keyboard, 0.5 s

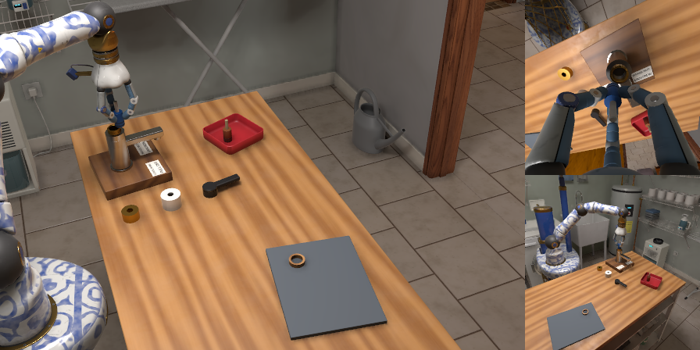R -389 809 1340, 0 100 -2, 49 1 87, 18, tips 0 -16 146, 15 9 146, -14 9 146. Base. Camera 1847, -2 60 80, 100 3 0

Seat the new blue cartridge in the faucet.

> a14 f1 w11 q5 x15
